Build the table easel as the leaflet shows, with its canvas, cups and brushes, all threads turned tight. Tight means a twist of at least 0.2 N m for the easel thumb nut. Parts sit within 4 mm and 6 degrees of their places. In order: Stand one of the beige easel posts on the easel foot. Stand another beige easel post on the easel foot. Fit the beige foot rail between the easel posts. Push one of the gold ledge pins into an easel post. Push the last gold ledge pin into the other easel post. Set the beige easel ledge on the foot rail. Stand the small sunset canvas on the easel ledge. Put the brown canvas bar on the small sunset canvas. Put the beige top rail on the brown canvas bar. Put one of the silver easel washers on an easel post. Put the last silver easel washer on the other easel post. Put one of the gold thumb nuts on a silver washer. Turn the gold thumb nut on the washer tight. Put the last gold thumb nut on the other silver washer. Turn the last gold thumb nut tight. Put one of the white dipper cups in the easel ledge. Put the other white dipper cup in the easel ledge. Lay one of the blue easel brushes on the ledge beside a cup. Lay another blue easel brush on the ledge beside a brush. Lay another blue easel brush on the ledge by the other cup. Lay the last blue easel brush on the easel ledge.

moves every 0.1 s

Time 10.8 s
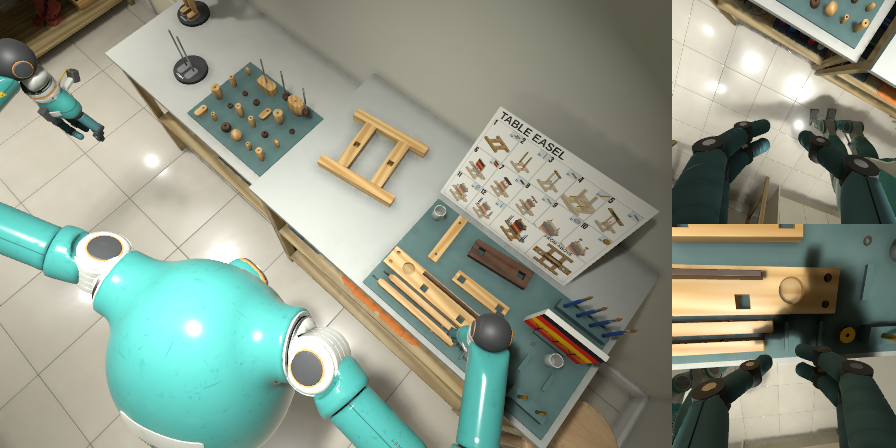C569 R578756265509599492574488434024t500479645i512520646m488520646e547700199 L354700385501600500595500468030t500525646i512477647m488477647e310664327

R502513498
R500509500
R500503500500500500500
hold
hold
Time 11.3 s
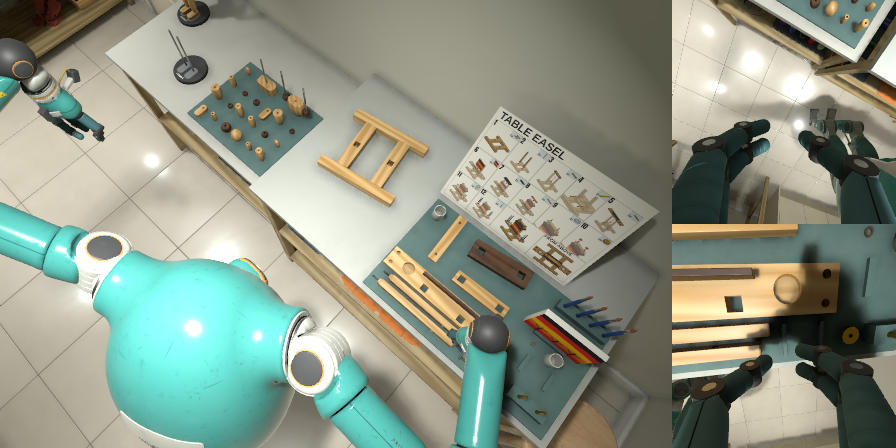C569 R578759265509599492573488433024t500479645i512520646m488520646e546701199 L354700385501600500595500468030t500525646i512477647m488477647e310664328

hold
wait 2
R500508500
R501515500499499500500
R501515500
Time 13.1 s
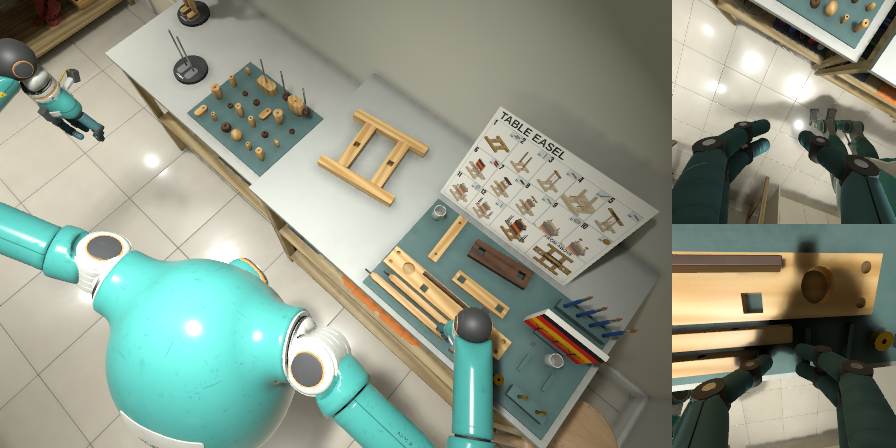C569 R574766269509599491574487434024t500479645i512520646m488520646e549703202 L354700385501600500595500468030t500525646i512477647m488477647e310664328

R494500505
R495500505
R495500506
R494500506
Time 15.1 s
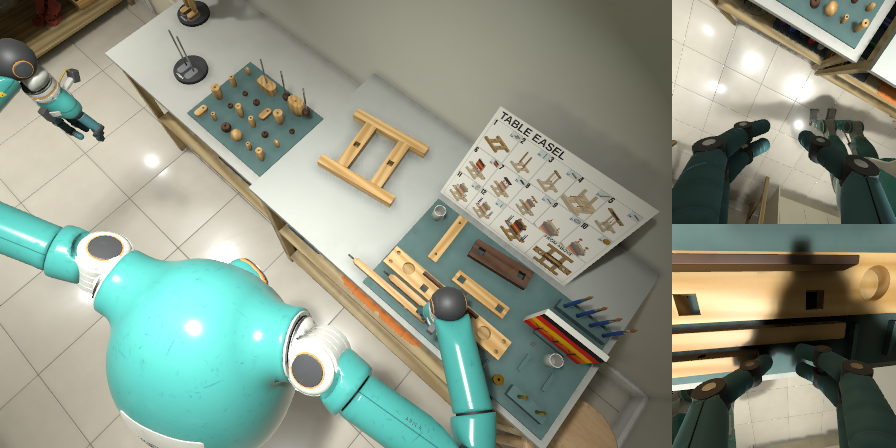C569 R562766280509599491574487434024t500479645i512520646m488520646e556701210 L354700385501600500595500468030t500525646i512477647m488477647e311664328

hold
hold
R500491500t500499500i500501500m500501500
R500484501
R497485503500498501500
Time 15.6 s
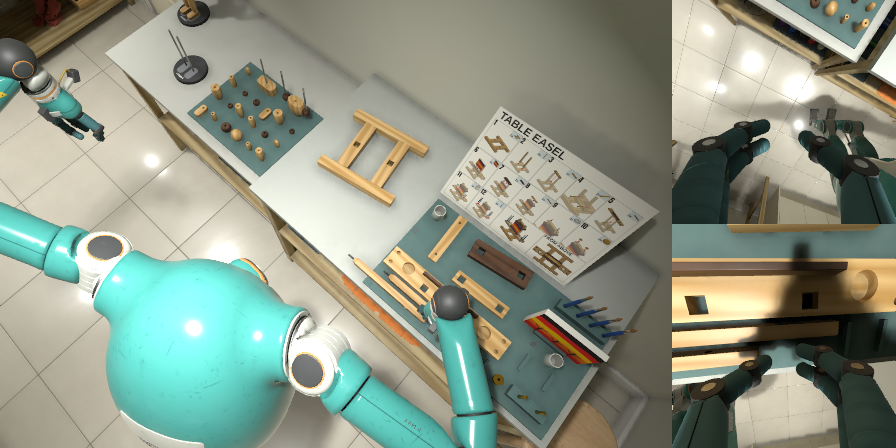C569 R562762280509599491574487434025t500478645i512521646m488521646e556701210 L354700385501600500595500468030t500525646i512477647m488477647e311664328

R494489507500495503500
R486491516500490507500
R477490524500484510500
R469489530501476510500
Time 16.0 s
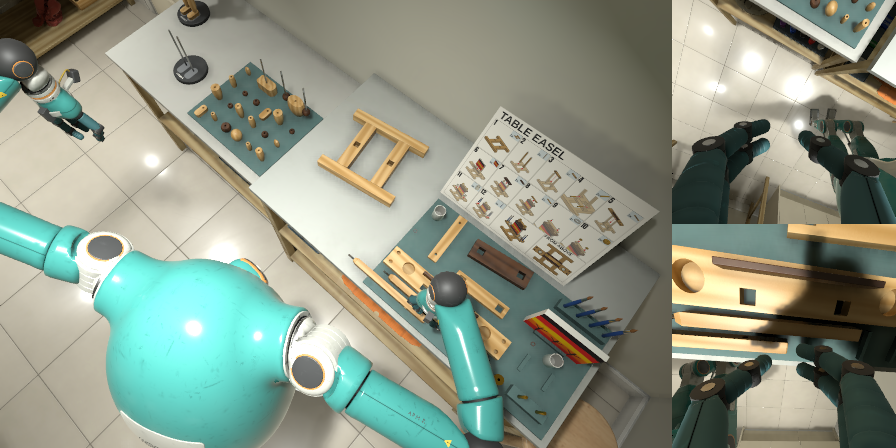C569 R554758288500600492586496449026t500478645i512521646m488521646e560699216 L354700385500600500595500468030t500525646i512477647m488477647e311664328

R463490532502469509500
R460492533504461506500e517477540
R460494534505456503500
R460497534505454501500
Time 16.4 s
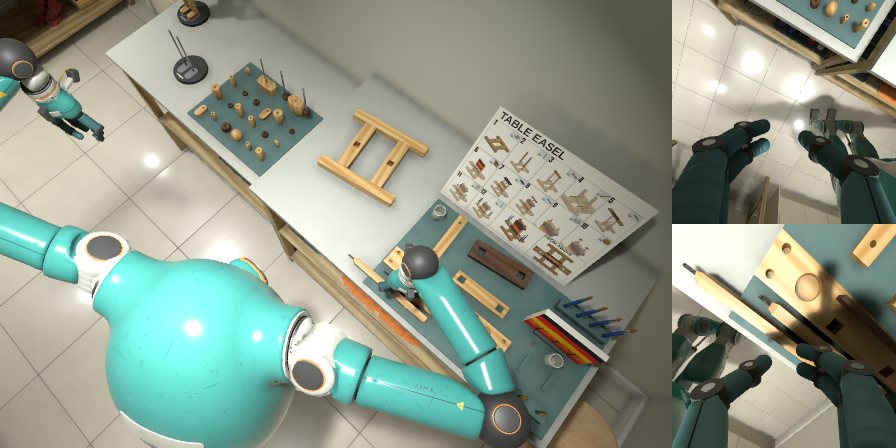C569 R537755303496600495600504506026t500478645i512521646m488521646e568689234 L354700384500600500595500468030t500525646i512477647m488477647e310664327

R462499534504454499500
R466501532504456498500
R472502527503461498500
R482503518503470499500e491476534
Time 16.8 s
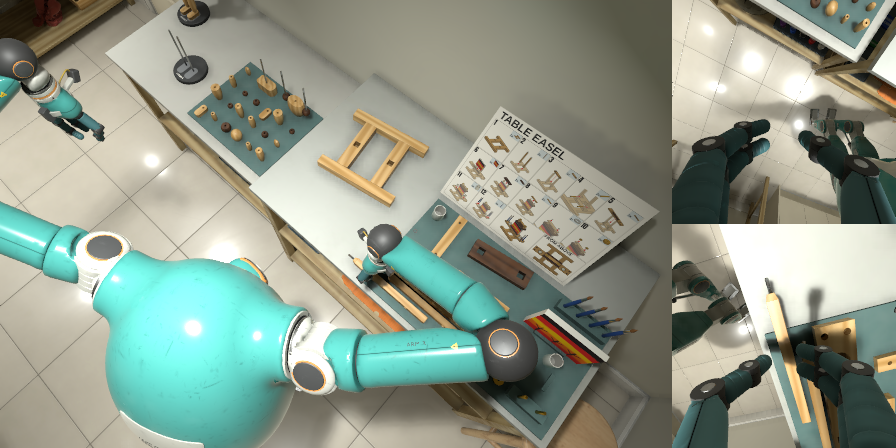C569 R523755315501600498578500563026t500478645i512521646m488521646e567669260 L354700385500600500595500468030t500525646i512477647m488477647e310664328

R491504510502479500500e496492517
R497509504501488500500
R499512502501495500500
R500509501
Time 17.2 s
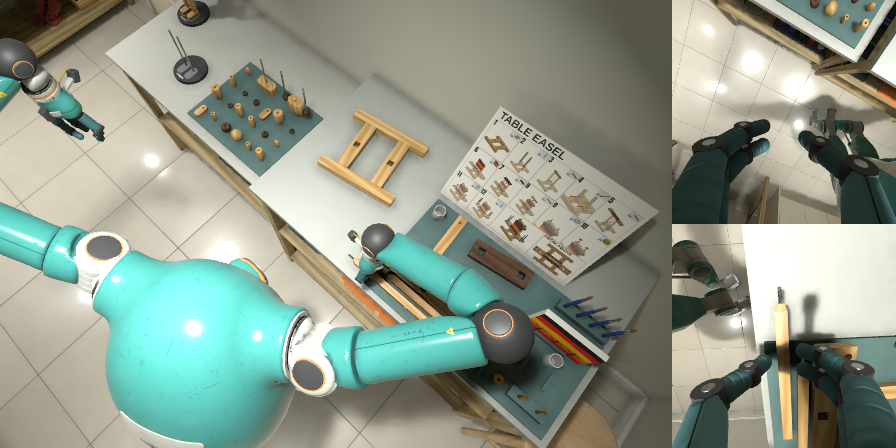C569 R522759317501600500567499574026t500478645i512521646m488521646e565666266 L354700385501600500595500468030t500525646i512477647m488477647e310664327

hold
hold
hold
hold
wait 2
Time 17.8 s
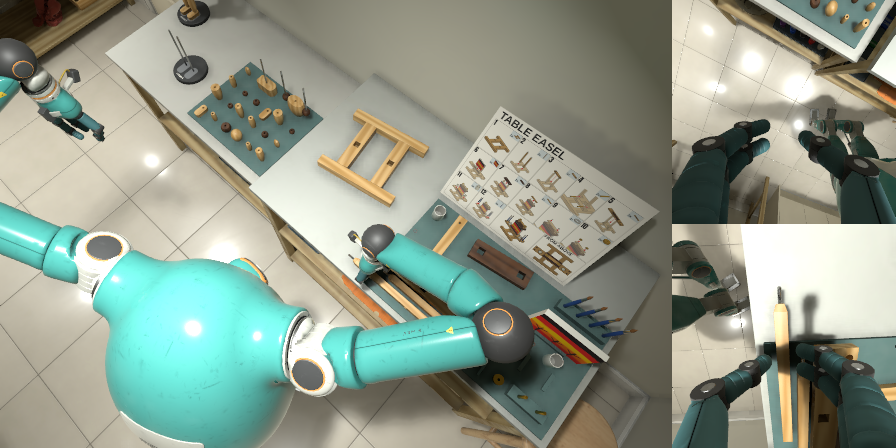C569 R522760317501600500567499574026t500478645i512521646m488521646e565666267 L354700385501600500595500468030t500525646i512477647m488477647e310664327

R500508500
R499516500499500500500
R499518500
R500515500
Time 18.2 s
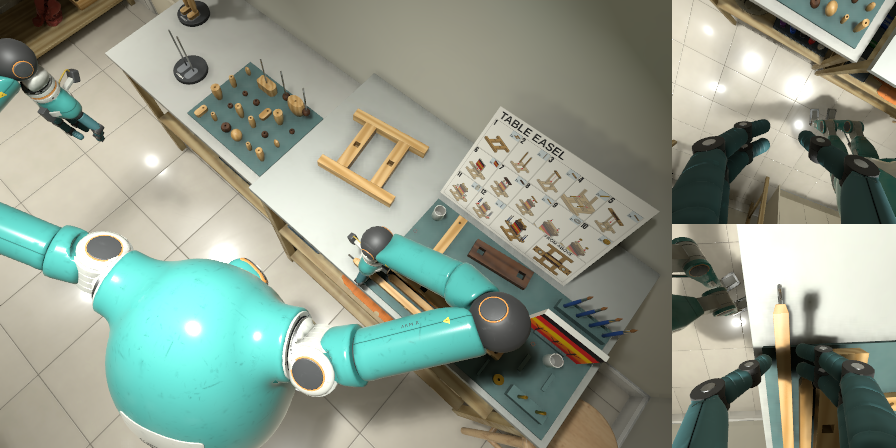C569 R521765317501600499567500574026t500478645i512521646m488521646e564665271 L354700385501600500595500468030t500525646i512477647m488477647e310664327

R500514499
R500512499
R500507500
R500502500
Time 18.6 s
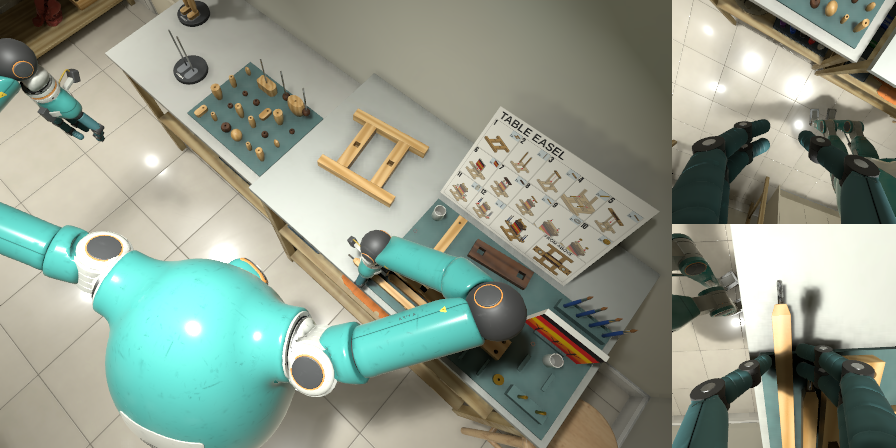C569 R521770317501600499567500574026t500478645i512521646m488521646e563665275 L354700385501600500595500468030t500525646i512477647m488477647e310664327

hold
hold
Rt500503500i500497500m500497500
Rt500504500i500496500m500496500
hold
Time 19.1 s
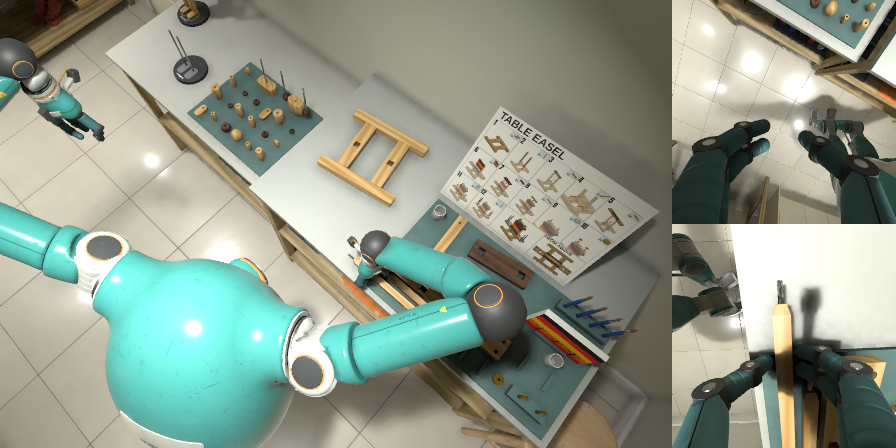C569 R521770317501600499567500574022t500480645i512519646m488519646e563665275 L354700385501600500595500468030t500525646i512477647m488477647e310664327

Rt500504500i500496500m500496500
Rt500504500i500496500m500496500
Rt500504500i500496500m500496500
Rt500499500i500501500m500501500
Rt500509496i500494497m500494497
Rt500519491i500486494m500486494
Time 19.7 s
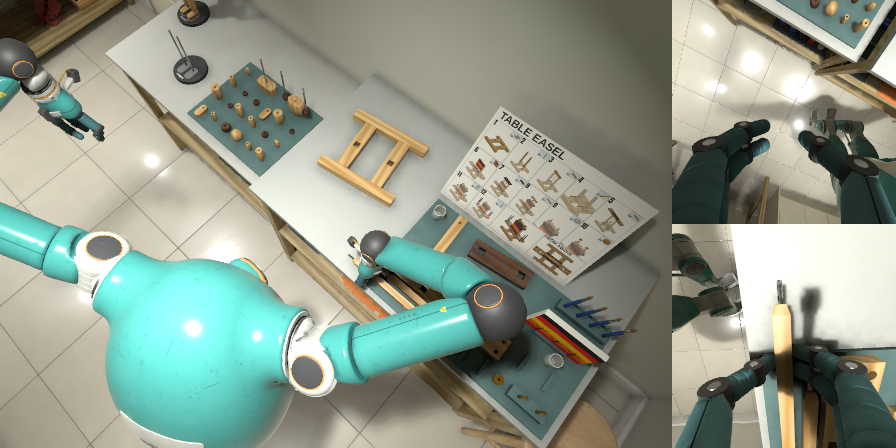C569 R521770317501600499567500574015t500483645i512516646m488516646e563665275 L354700385501600500595500468030t500525646i512477647m488477647e310664327

Rt500525487i500480492m500480492
hold
Ri500481492m500481492
hold
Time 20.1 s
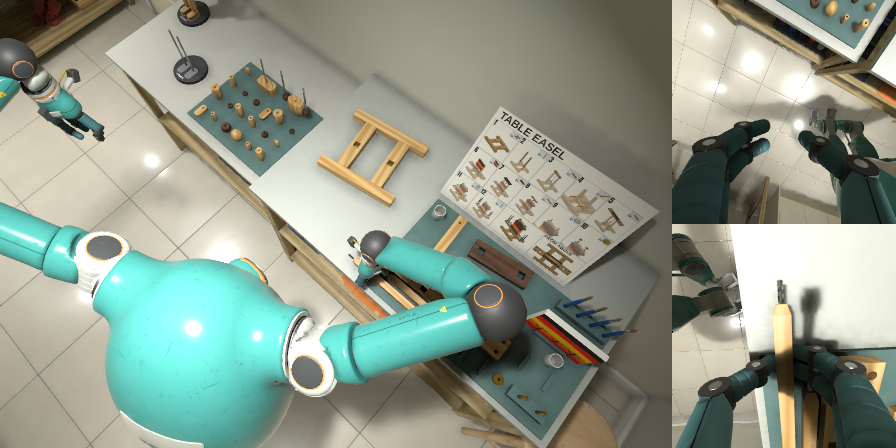C569 R521770317501600499567500574012t500486644i512515646m488515646e563665275 L354700385501600500595500468030t500525646i512477647m488477647e310664327

hold
R500491501500502500500
R500481501501507501500
R499471504502522503500
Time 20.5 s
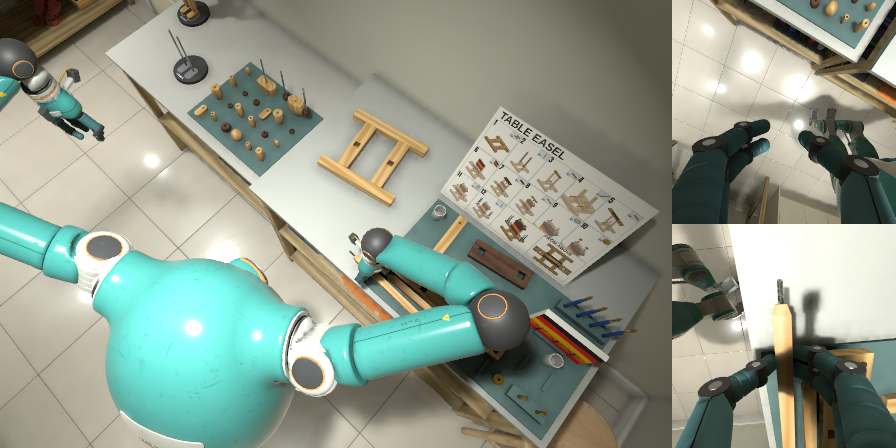C569 R521764317500600500573500568012t500486644i512515646m488515646e564665271 L354700385501600500595500468030t500525646i512477647m488477647e310664327

R498466506503536506500
R496466509503544509500
R495469510504545511500
R495473510504545514500
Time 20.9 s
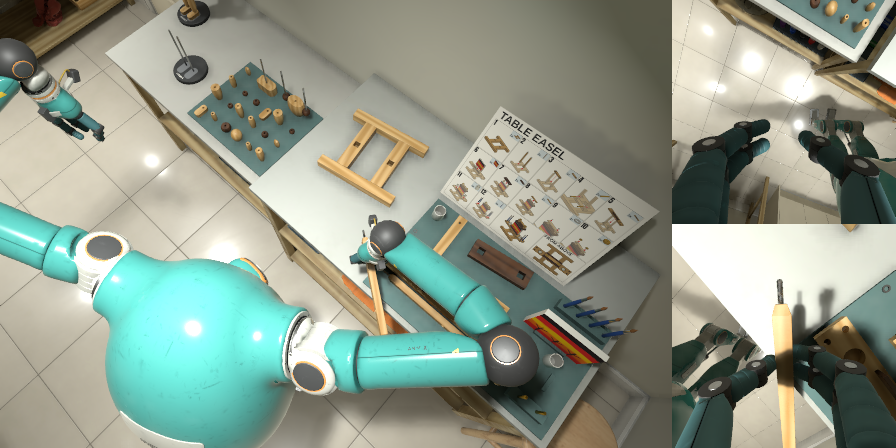C569 R519750321489599510599510511012t500486644i512515646m488515646e567669258 L354700385501600500595499468030t500525646i512477647m488477647e310664327

R494476510504544517500
R494479510503542519500
R494482510503541521500
R494484510501539523500e501521476
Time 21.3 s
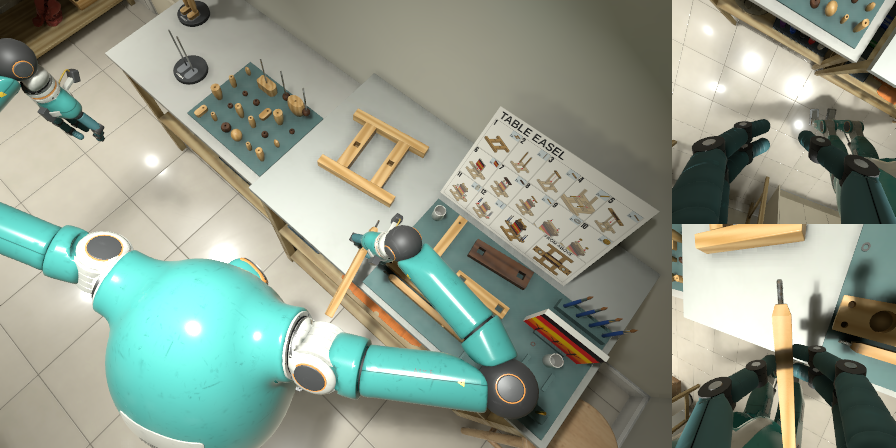C569 R516741326472592527580538453012t500486644i512515646m488515646e569680246 L354700385501600500595499468030t500525646i512477647m488477647e310664327

R494484509500538525500
R495485510499536526500
R495486511498534528500
R495488512496532531500
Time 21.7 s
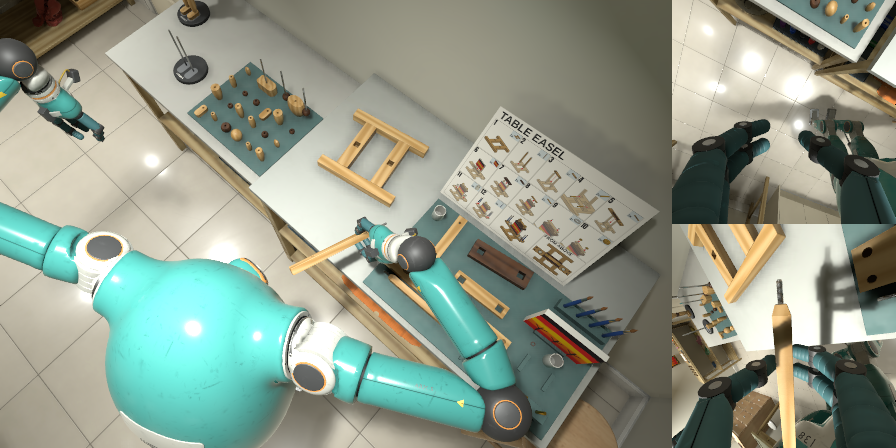C569 R514734331457579544525558422012t500486644i512515646m488515646e569689237 L354700385501600500595500468030t500525646i512477647m488477647e310664327

R495488512494531533500
R496489514492529534500e497506491
R496489516491526535500
R496489518489524536500
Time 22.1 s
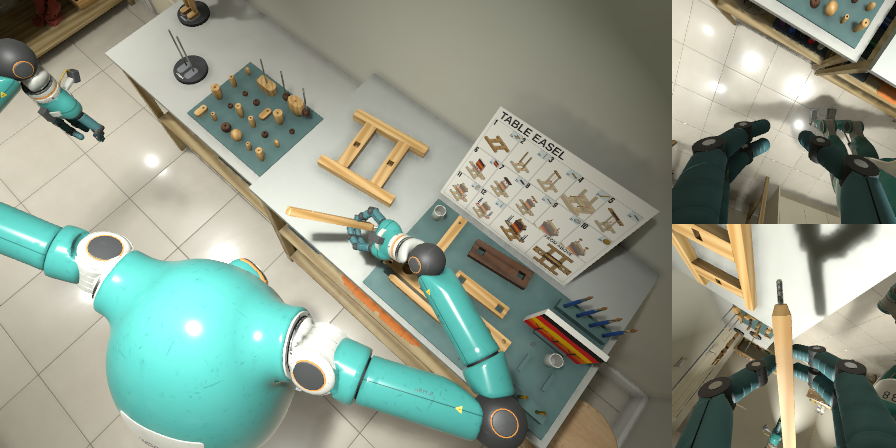C569 R511729338443559557463544418012t500486644i512515646m488515646e568692233 L354700385501600500595500468030t500525646i512477647m488477647e311664328

R497489519488522537500
R497491521485520538500
R498490524484517539500
R498490526483514538500
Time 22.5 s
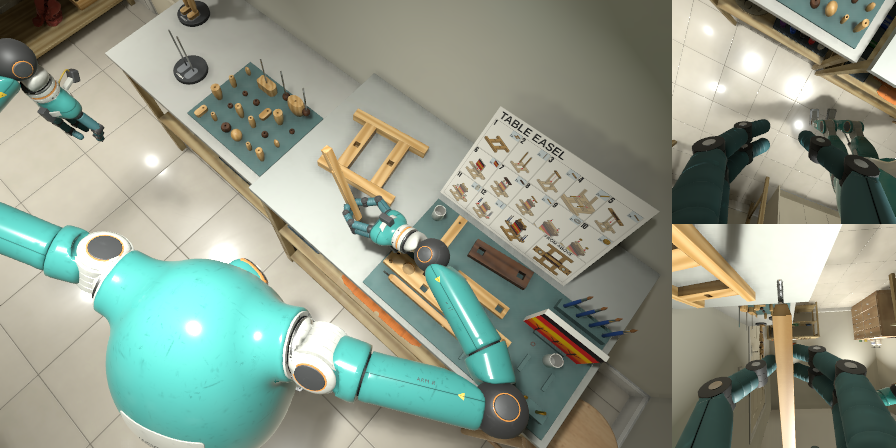C569 R510725348434537565428493430012t500486644i512515646m488515646e569693237 L354700385501600500595500468030t500525646i512477647m488477647e311664328

R498491527481512537500
R498492526481509534500
R499493524483506529500
R499494523484504527500
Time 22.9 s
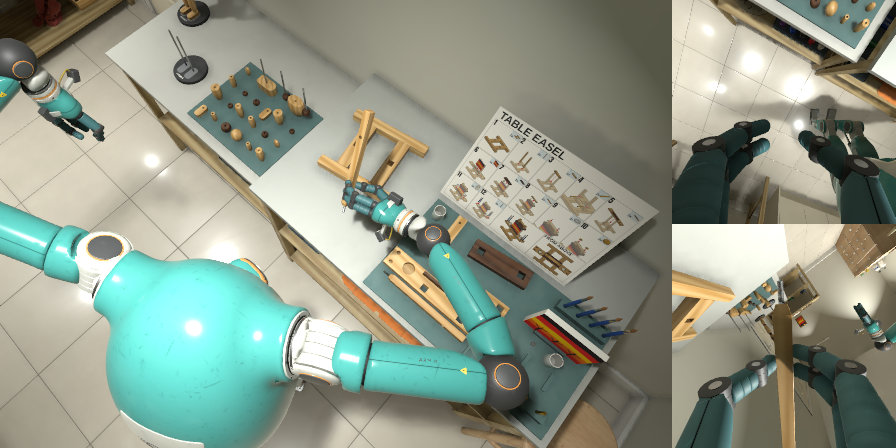C569 R510721359429522566435444449012t500486644i512515646m488515646e572694248 L354700385500600500595500468030t500525646i512477647m488477647e311664328

R500494524483503527500
R500494527481502527500
R500494530479502527500
R501493536474501530500
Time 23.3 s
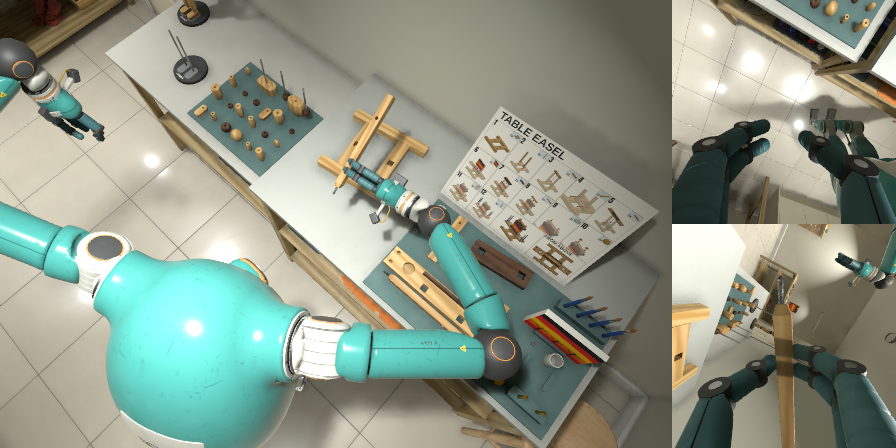C569 R511718371425510565465410474012t500486644i512515646m488514646e574701260 L354700385500600500595500468030t500525646i512477647m488477647e311664328

R502492541469500534500
R503491545465499536500
R503492547463498535500
R504493548462498533500
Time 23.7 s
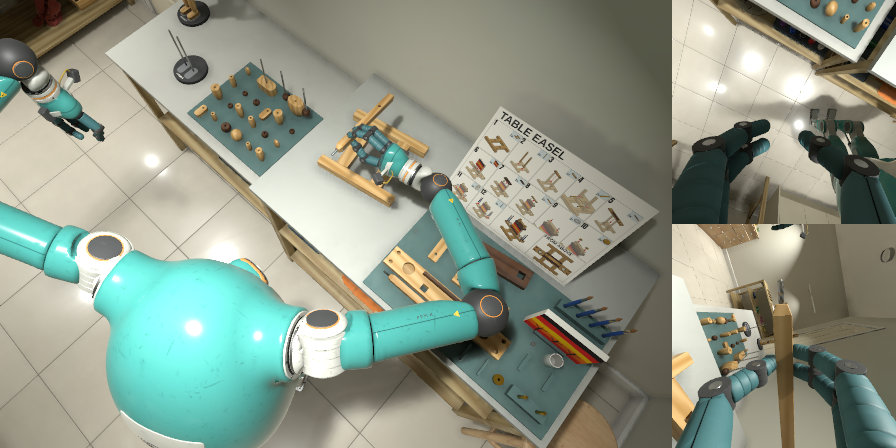C569 R513715391421501561517404524012t500486644i512515646m488514646e572706280 L354700385500600500595500468030t500525646i512477647m488477647e311664328

R504494547461497531500
R504496545459497530500t500522489
R505498543458497529500
R505501536459498527500
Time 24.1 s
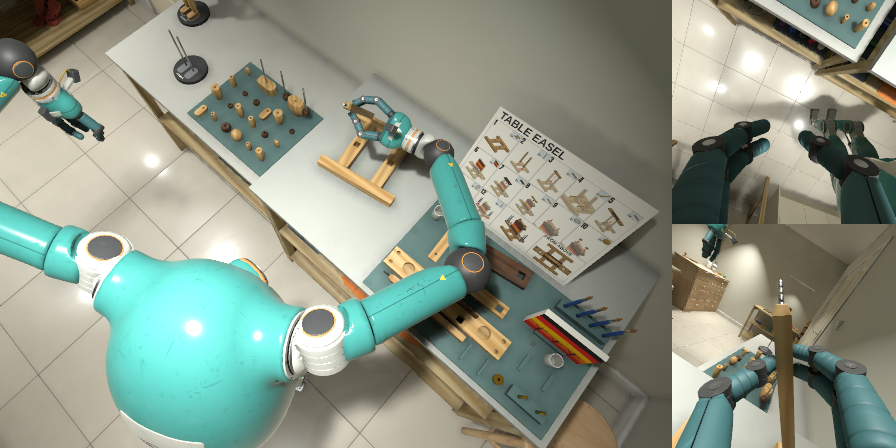C569 R515713408418500558548443567012t500486644i512515646m488514646e566703301 L354700385500600500595500468030t500525646i512477647m488477647e311664328

R504504528462499524500
R503506518469500519500
R501507510478500514500
R501510505487500508500
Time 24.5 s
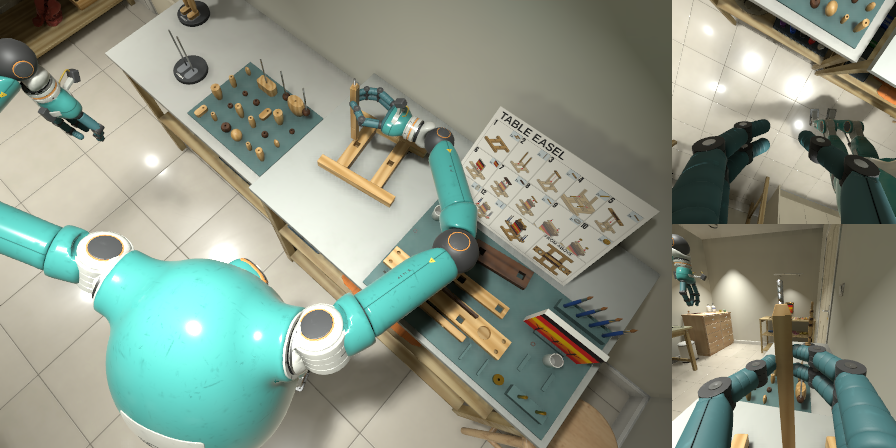C569 R516716416417500556556497583012t500486644i512515646m488515646e561702311 L354700385501600500595500468030t500525646i512477647m488477647e311664328

R500513502
R500509500499501501500
hold
hold
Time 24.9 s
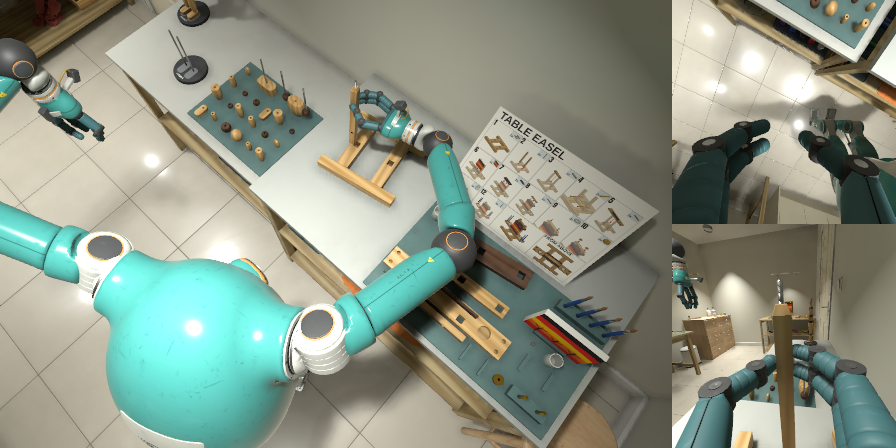C569 R516719417418500557557500582012t500486644i512515646m488515646e560704311 L354700385501600500595500468030t500525646i512477647m488477647e310664328

hold
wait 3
R503502500500501500500
R505503499500503500500
R506504498500504500500
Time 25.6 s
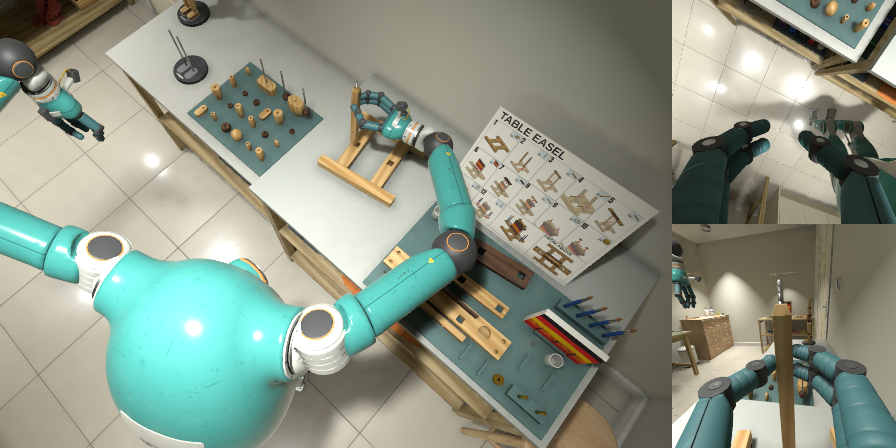C569 R517720417418500558558500582012t500486644i512515646m488515646e561704310 L354700385501600500595500468030t500525646i512477647m488477647e311664328

R506504498500503500500
R504505499500502500500
R502504500
R500503500500501500500
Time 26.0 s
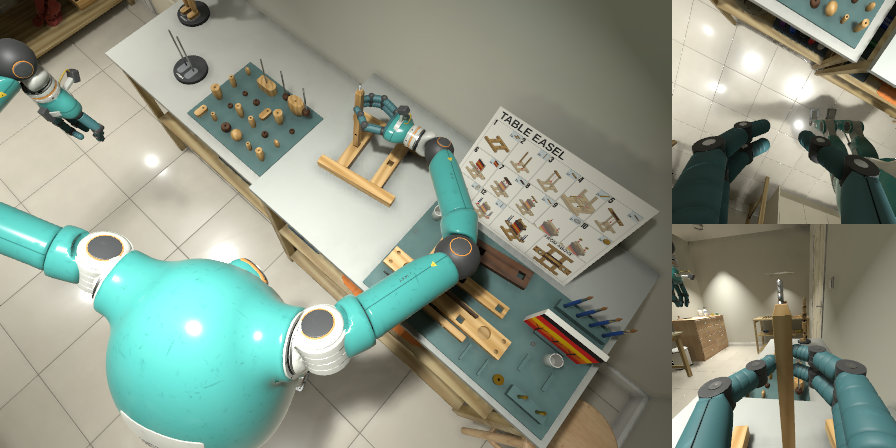C569 R519722416421501561561500579012t500486644i512515646m488515646e562705309 L354700385501600500595500468030t500525646i512477647m488477647e311664328

R500503500
R500504500
R500504500
hold
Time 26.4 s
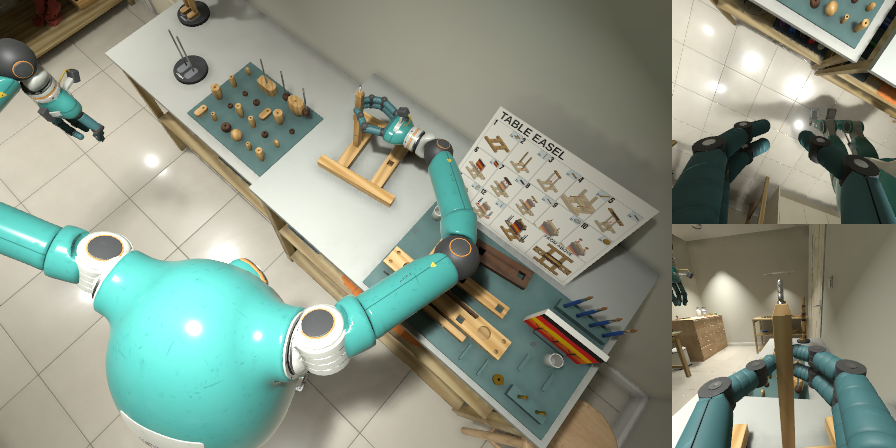C569 R519723416421501562562500579012t500486644i512515646m488515646e562705308 L354700385501600500595500468030t500525646i512477647m488477647e311664328

hold
hold
R500505500
R500509500
R500511500
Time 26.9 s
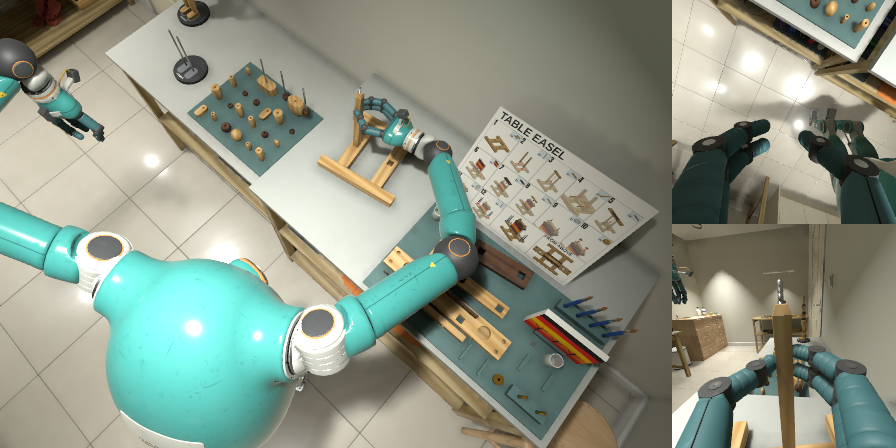C569 R519726416421501562562500579012t500486644i512515646m488515646e561707309 L354700385501600500595500468030t500525646i512477647m488477647e311664328

R500509500
R500506500
hold
hold
Rt500517493i500485494m500485494
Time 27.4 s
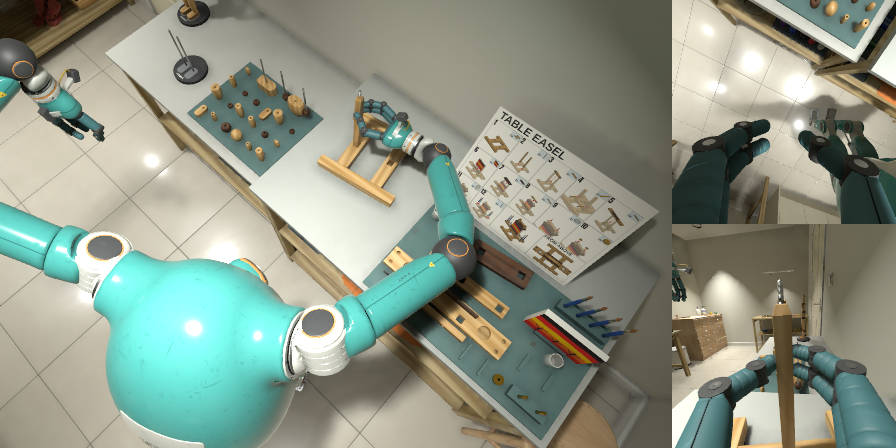C569 R519728416421501562562500579012t500486644i512515646m488514646e561708309 L354700385501600500595500468030t500525646i512477647m488477647e311664328

Rt500506498i500495498m500495498
Rt500499500i500501500m500501500
Rt500498500i500502500m500502500
Rt500497500i500503500m500503500
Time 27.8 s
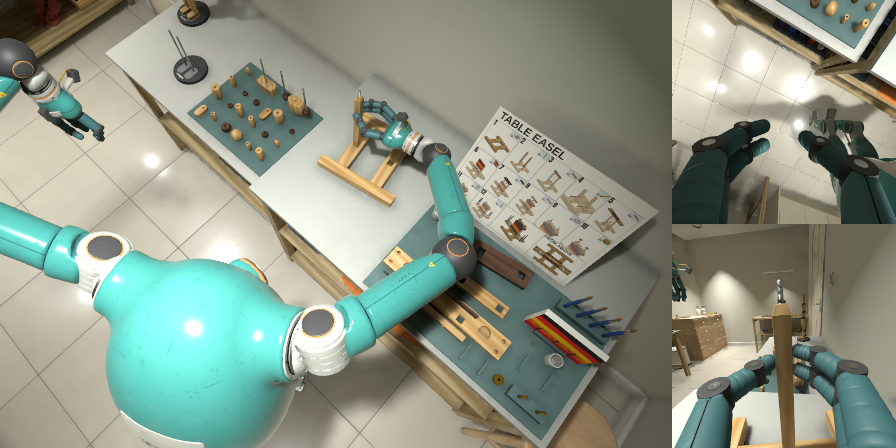C569 R519728416421501562562500579016t500483645i512516646m488516646e561708309 L354700385501600500595500468030t500525646i512477647m488477647e311664328

Rt500497500i500504500m500504500
Rt500497500
Rt500497500i500503500m500503500
Rt500497500i500502500m500502500
